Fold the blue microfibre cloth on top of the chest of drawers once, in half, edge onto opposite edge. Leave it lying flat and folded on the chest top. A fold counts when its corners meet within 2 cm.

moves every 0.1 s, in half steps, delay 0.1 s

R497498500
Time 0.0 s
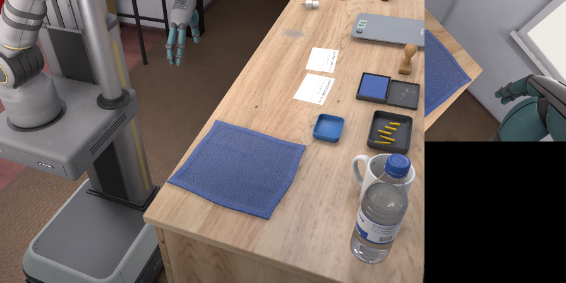C542 R483611447500600500460500408081t513490603i518589604m503590605e415567449

R497502492500494500500t500506501i500494501m500494500
R496506482500486500500t500511501i500489501m500488500
R494512466500474500500t500511501i500488501m500488500
R494516455499464499500t500512500i500489500m500488500
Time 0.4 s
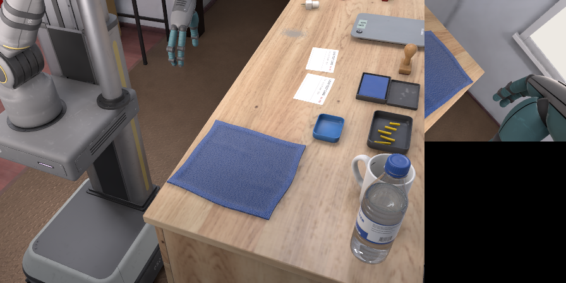C542 R482612444500600500467500406067t513499605i518578606m503579605e413565448

R493520448499458499500t500511500i500489500m500488500
R492520445499456499500t500512500i500490500m500488500
R492522445499454499500t500512500i500489500m500488500
R492522445499454499500t500501500i500499500m500499500
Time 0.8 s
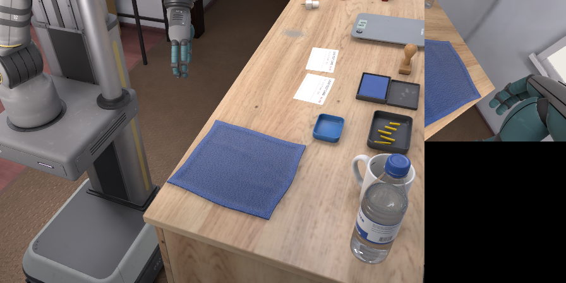C542 R482616435500600499492499400039t513513605i518565606m503565605e404561447

R492524445499454499500t501510498i500493499m500497499
R492524445499456499500t500501500i500496500m500497500
R492524445499456499500t500504500i500496500
R492524445499456499500t500509499i500493499m500497500
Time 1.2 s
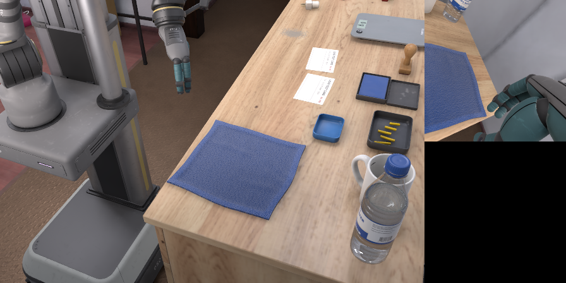C542 R481620426501600498520498402031t513517604i518560606m503561605e395558449

R494524443499454499500t502523494i499485496m500493498
R494526443500454500500t500502500i500498500m500498500
R494528443500454500500t499492501i500506501m500501500
R492530445499454499500t499488503m500503501
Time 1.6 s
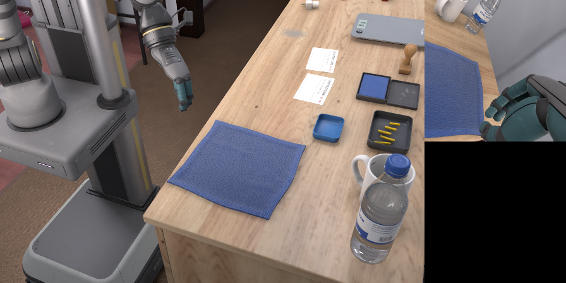C542 R480625416501600499546498411018t513526603i517555605m503558605e391556451

R492532445499454499500
R492534445499456499500
R494538443499456499500t500499500
R494540443499456499500
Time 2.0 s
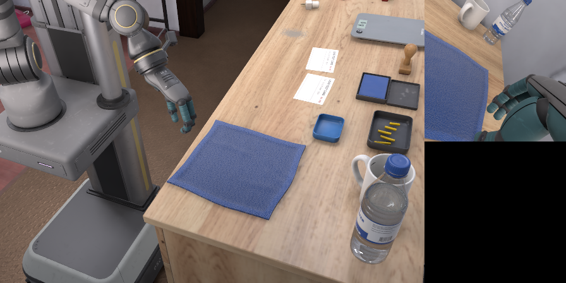C542 R479631408502600498566498425027t513519605i517559605m503559605e389556450

R494546443499454499500
R492554445499454499500
R494558452499460499500e482536404
R494560463499472499500e488538415
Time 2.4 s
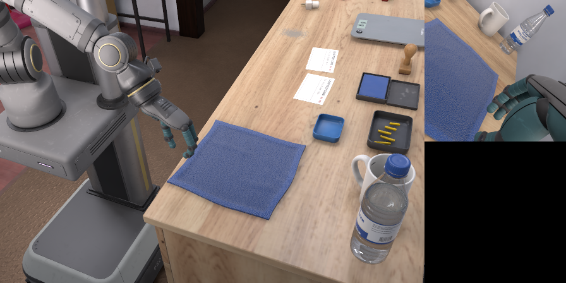C542 R479641397503600498585497447027t513519604i517559605m503559605e387561435

R497546480500484497500e494528443
R497526492e500514475
R497510497500496500500e501504493
Re501500499
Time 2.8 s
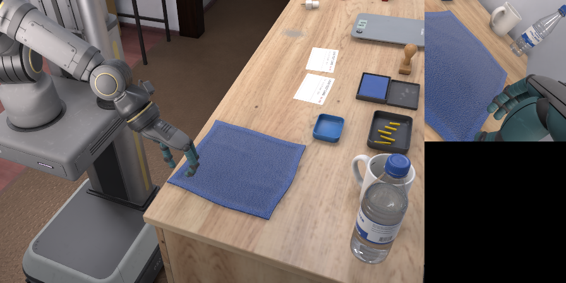C542 R478647394504600498589496454027t513519604i517559605m503559605e387564427

R497498500500500500500
R499498501
hold
hold
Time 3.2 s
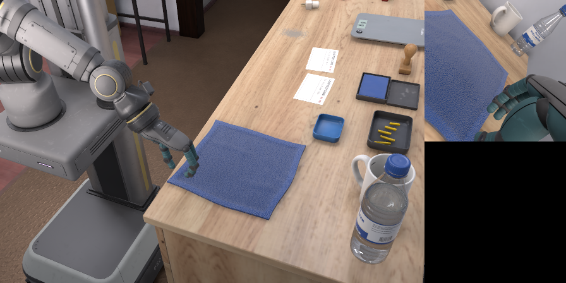C542 R478647394503600498589496454027t513519604i517559605m503559605e387564427

hold
hold
hold
R496496499
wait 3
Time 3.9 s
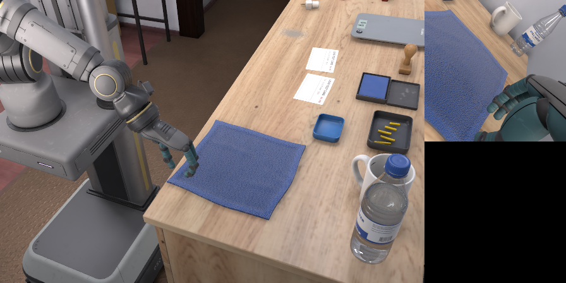C542 R478647394504600498589496454027t513519604i517559605m503559605e387564428

R497504500
R500524500
R501544499
R501550499
R500544500
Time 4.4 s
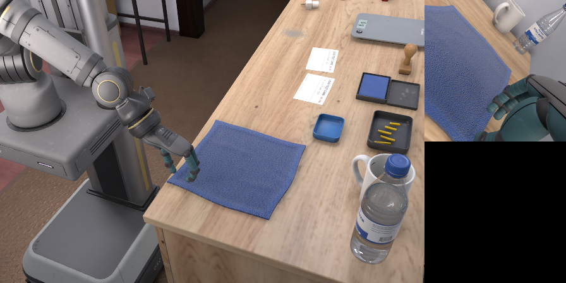C542 R479653394503600498589496454027t513519604i517559605m503559605e390565427

R499528501
R499516501
R497510500
R497508497
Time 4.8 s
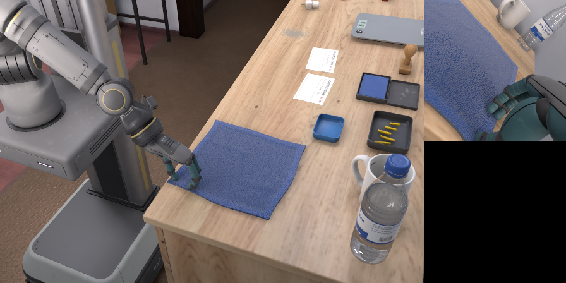C542 R479656394504600498589496454027t512520604i517559605m503559605e392565427

R497506497i500501500
hold
Ri501501500
Rt502499501
hold
Rt501502500i500498500m500498500
R500504497t501507499i499496500
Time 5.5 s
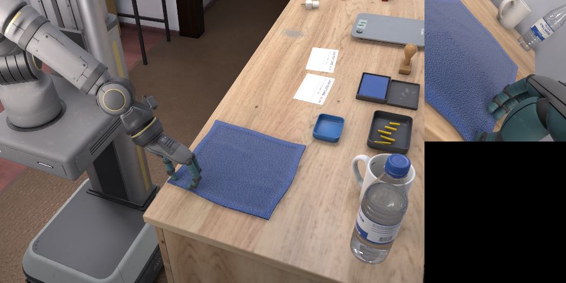C542 R479656394503600498589496454027t512520604i518559605m504559605e392566426

R501504496t502518495i499489497m500494498
R503502494t504530489i499482494m500490497
R504500496t504531485i499480492m500488496
R504498496t503521489i500484494m500490497
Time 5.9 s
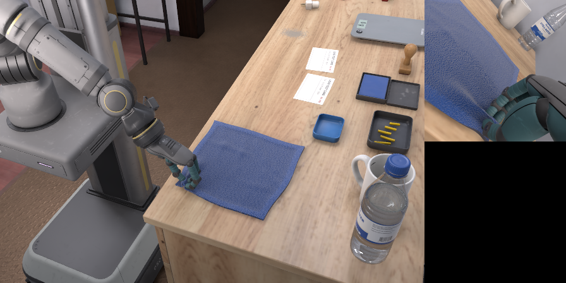C542 R480656394503600499589496454002t514537600i517550603m503551603e392566426

R504500496t503520489i500483493
R504502496t503521489i500482493m501491497
R504502496t503522488i498481491m501492497
Ri498480491m501491497
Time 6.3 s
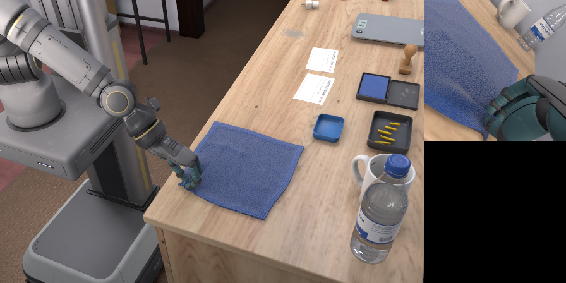C542 R481656393504600498589496454000t515538600i521549604m504548603e393566425

Rt502523487i495480491m500492497
R499504499m500492497
Ri498478490m500491497
Rt504524486i498478489m501491496
Ri498477489m501491496
Rt504525485
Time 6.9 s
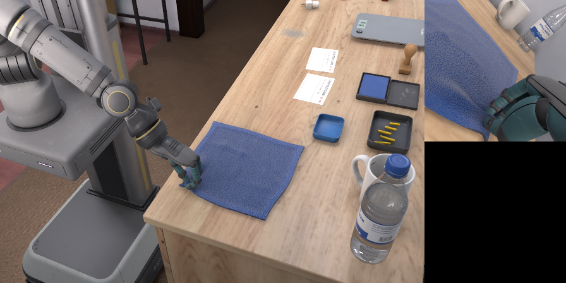C542 R481656393504600498589496454000t513538601i518549605m503546604e393567425

Rm501491496
Rm501490495
R499496499500500500500i498477488
R501480496t504526484
R507460493m503491496
R520442486
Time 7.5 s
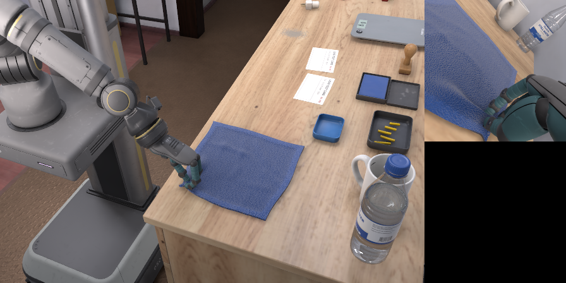C542 R482655393504600498589496454000t513538601i518549605m501545603e393567425

R532434479499500501500
R549442470
R561454461m500490495
R569470458
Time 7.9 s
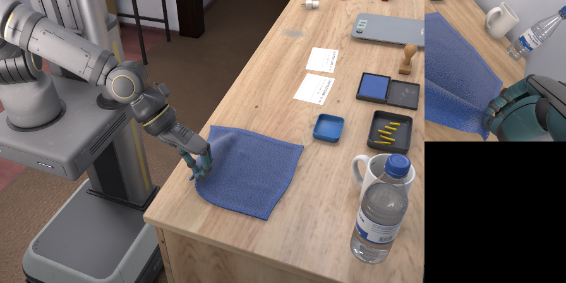C542 R490644388503600498589496454000t514538601i519549605m504545604e393571419

R572484456500500500500e558552467
R573496454i497476488e565558471
R572510456e568564477
R562532460e565566480
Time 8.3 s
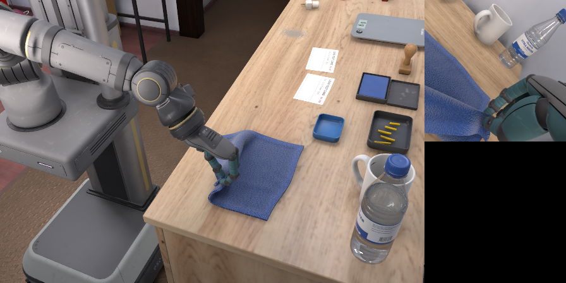C542 R503642380502600498589497454000t514538601i519549605m503545604e403581414

R549548467t504527484e556562485
R531552480e538546490
R515544490e523528494
R503528497t504527483i497475487m502490494
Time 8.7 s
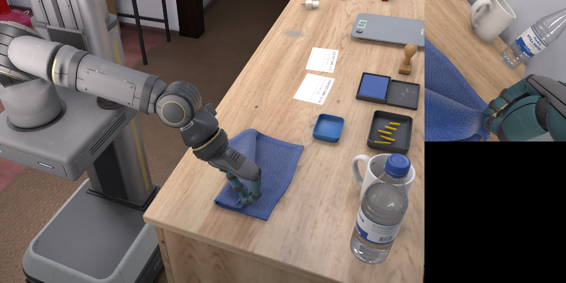C542 R510651376502600498589497454000t514538602i519549606m503545604e411590412

hold
Rm500489494
hold
hold
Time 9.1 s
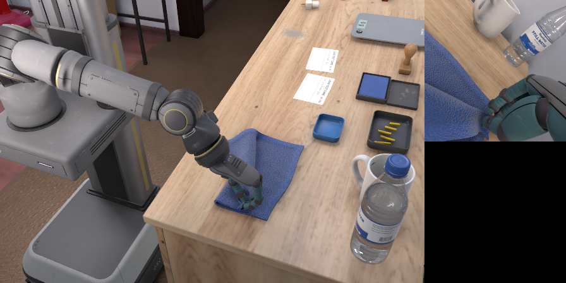C542 R510653376503600498589497454000t514538602i519549606m503545604e411590412

Rt504528483
Rt504527483m503491495
R499498499501500499500t502518491i498482492m503496498
R499494499t500502499i498492497m502501500
R497482503t499486502i500505499m501511501
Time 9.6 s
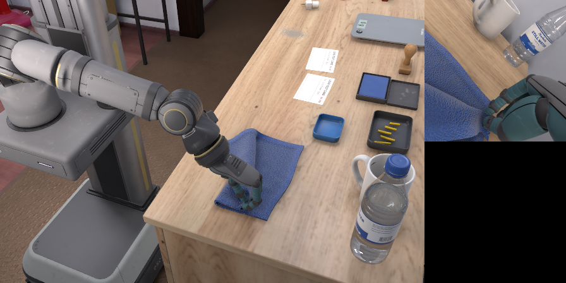C542 R510652376503600498589496454000t514539602i517549606m503544604e411590411

R494466514500498500500t499478502i501511499m500516501
R490450544500490500500t498478502i501512500m500517501
R486440574500482500500t499489501i500507500m500508500
R482448601500476500500t500498500m500502500
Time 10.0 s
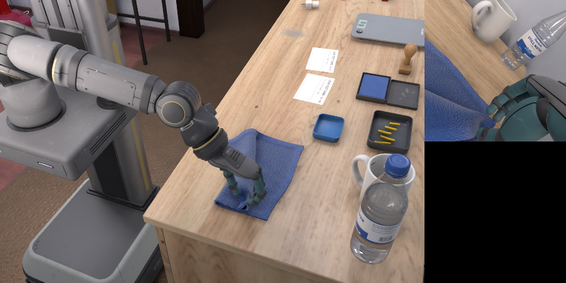C542 R509648378503600498589496455025t513521604i518558605m503558605e409587412

R480464615500472500500i500499500m500498500
R478480622500470500500t500502500e468454524
R477492623501470501500m500499500e472460526
R477502623501470501500e479466524
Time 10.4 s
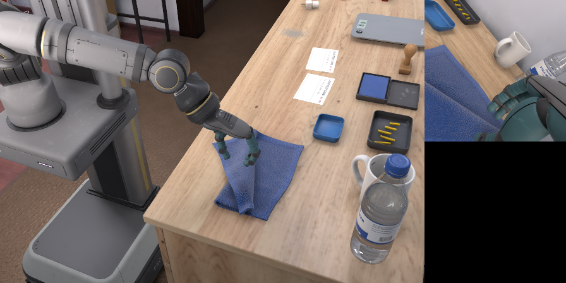C542 R506641400504600498596496472029t513519604i518560605m503560605e402576417

R478514616503472500500e486474520
R484526591501478499500e494486514
R488534561501486499500e501496507
R492526531501492501500e504502501
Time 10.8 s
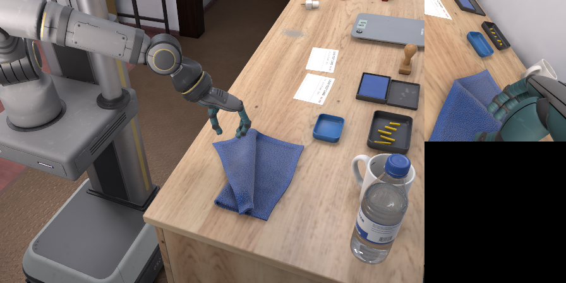C542 R503643417504600499599496486028t513519604i518560605m503560605e400573420

hold
hold
hold
hold
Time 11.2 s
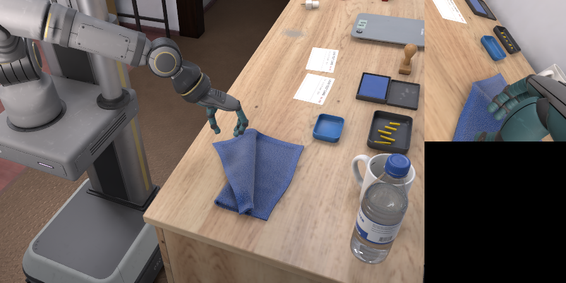C542 R502646421503600500599497490028t513519604i518560605m503560605e400573420

R499514499
R499540499500500497500
R499554501
R499554501
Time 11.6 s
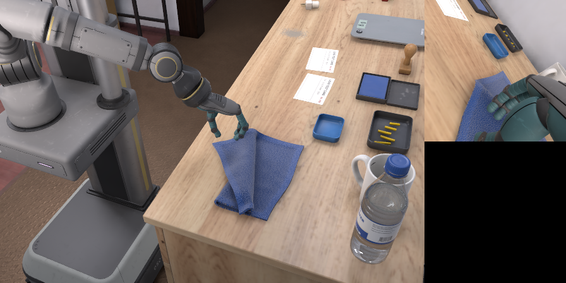C542 R502652421504600500599496490028t513519604i518560605m503560605e402574420

R499538501
R499522499
R499512499
R497510497
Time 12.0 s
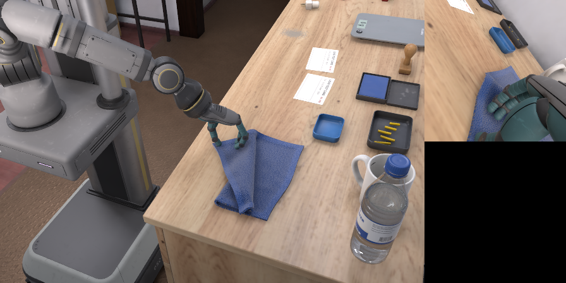C542 R503656421505600500599495490028t512519604i518560605m503560605e404575420

R497508497
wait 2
Rt501502500i500497500m500498500
R500506497t501506499i500496499
R503504497t502519495i500488497m500494498
R504502499t504531488i499481493m500490496
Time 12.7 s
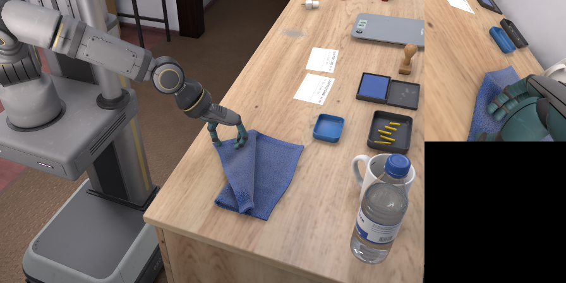C542 R503656421504600500599496490023t513521604i518557605m503558605e404575420

R506502497t504531486i499480492m500489496
R504498499t503521490i499485494m500491498
R504500499t503520490i500484494
R506500500t503521488i500482492m501494498
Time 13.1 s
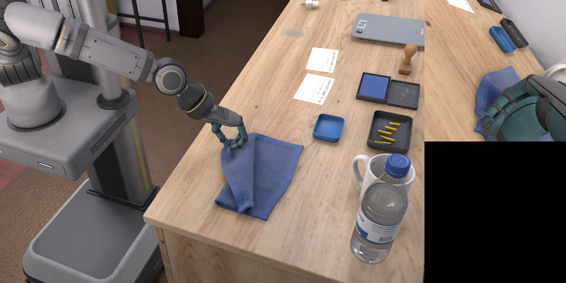C542 R504656421504600500599496490000t513537600i516549603m503548602e405576420

R506502500t503522487i499480491m501492497
R503502500t503523487
Ri495482492m500492498
R500504497i496481491m500492497
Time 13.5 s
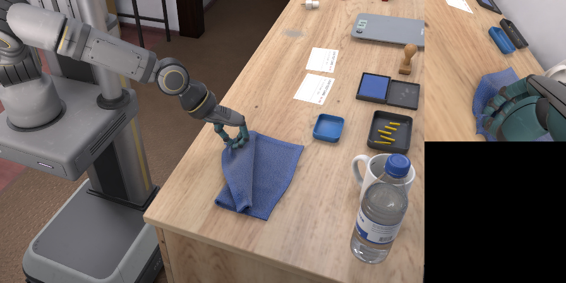C542 R505656421505600500599495490000t514537601i520547603m504546602e406576419

Rt504524486i497480491
R497504497t504525485i497480490m501492496
hold
Rt505526485i498479489m501491496
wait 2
R499496499500500500500
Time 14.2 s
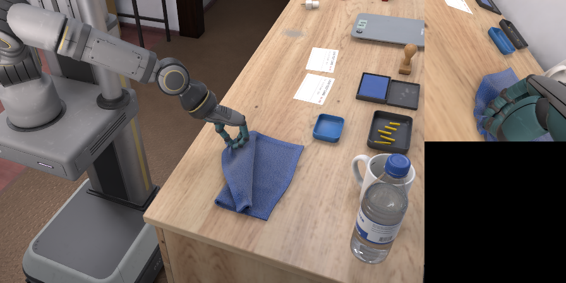C542 R505656421505600500599495490000t513537601i519547604m504545603e406576419

R501480499
R508460497t504526484i497478489
R523438497
R538430495499500499500t504527484
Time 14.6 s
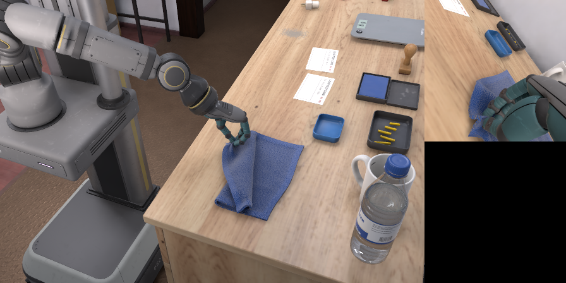C542 R507651421505600500599495490000t513537602i519547605m504545604e405577419

R559438494499502496500m500490496
R575452492497502494500m500490495
R585474491499500493500i497478488
R588494491500500492500t504528483i497477488
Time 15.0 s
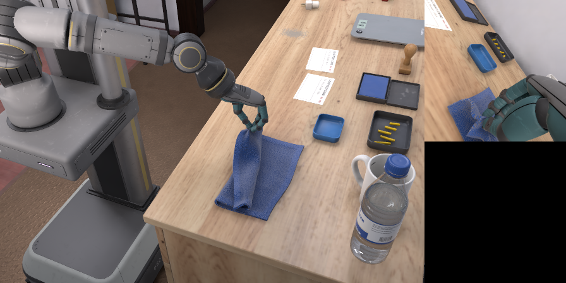C542 R519642420507600499599493489000t513537602i519547605m504545604e412582419

R579522491500500492500
R565544494499500493500m500489495e558552515
R541554495
R518550498499500496500
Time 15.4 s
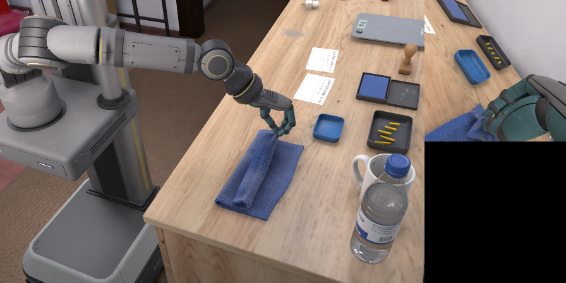C542 R531648418510599499599490489000t513536602i519546605m505545604e422591421

R504532499t504529482
hold
hold
hold
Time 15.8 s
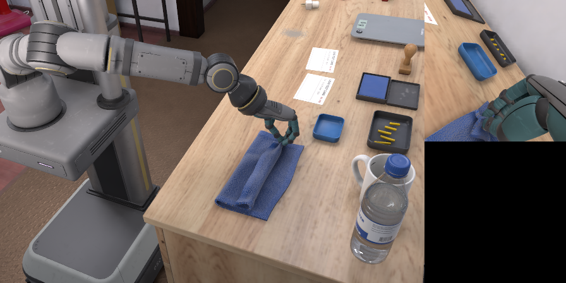C542 R532652418512599499599488489000t513536602i519546605m505545604e423593420

hold
hold
hold
hold
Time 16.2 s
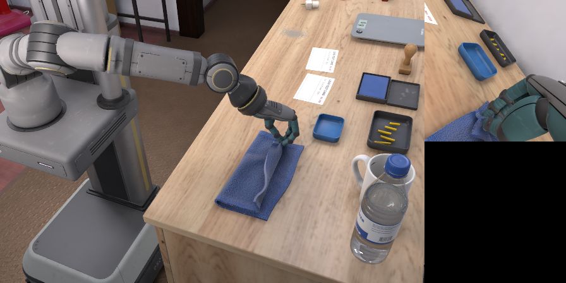C542 R532652418512599499599488489000t513536602i519546605m505545604e423593421

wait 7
Rt504528484i497478489
R497498500500500497500t502517492i498486493m499495497
Rt500497500i499502499m499506500
R499496499t499494502i499502500m499504501
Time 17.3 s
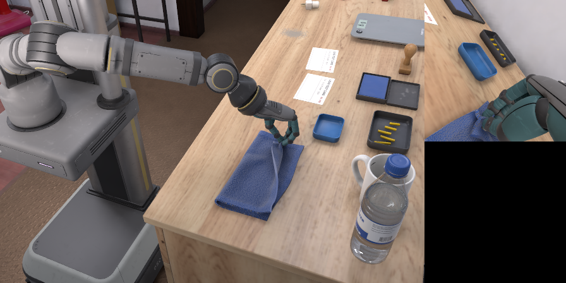C542 R532652418512599499599488489000t513536603i519546605m504545605e423593420

R499496499t499486502i498508500m500510501
Rt500480502i498514500m500514501
Rt500481500i499516500m500515500
Rt500488500i500511500m500511500
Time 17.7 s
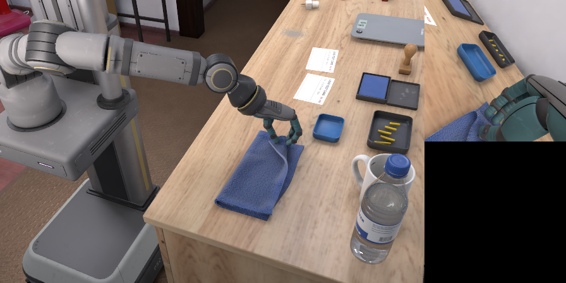C542 R532652418513599498599487489025t513521605i517558605m503558606e423592420

Rt500495500
hold
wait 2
R499502499
R501504499
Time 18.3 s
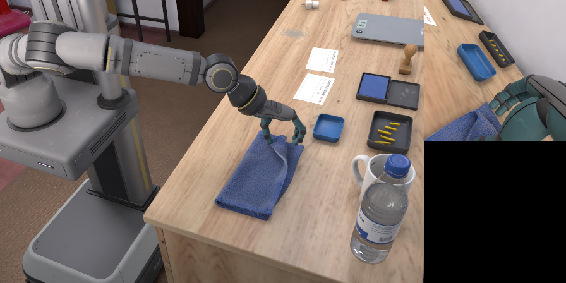C542 R532652418513599498599487489041t512513605i517566605m503566605e423592420

R511504494
R521500493
R525494491
R524488493
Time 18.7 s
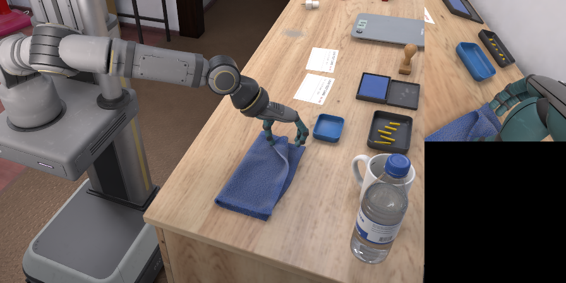C542 R535653417513599499599487489041t512512605i517566605m503566605e426596421

R521476493
R517462494
R510436496
R499414499500502500500
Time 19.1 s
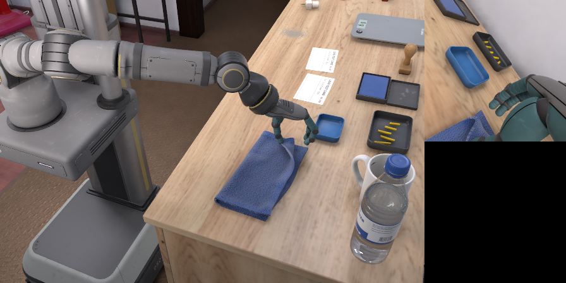C542 R539648416513599499599487489041t512513605i517566605m503566605e428598423

R469408500501508501500
R438420506500516503500
R412438506501522504500
R398452506501526507500e415400506
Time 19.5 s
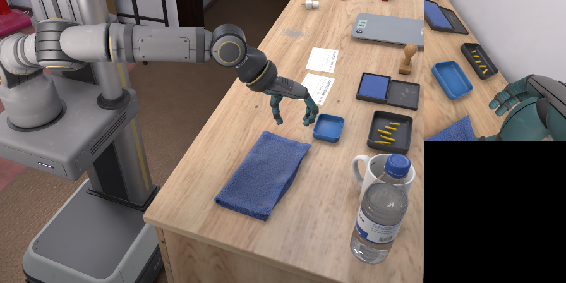C542 R533634417512599498598488484041t512513605i517566605m503566605e421586423

R393464506503526508500e414404519
R390470507503528508500e414410533
R388474508504528507500
R391476508503528506500
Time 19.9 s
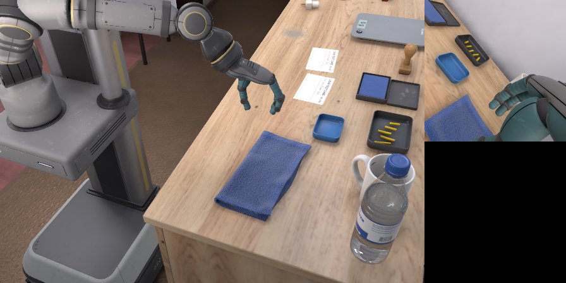C542 R517628418508600498595491470041t512513605i517566605m503566605e409573425

R407480506501524507500
R428486505501520507500
R456492502
R477496500
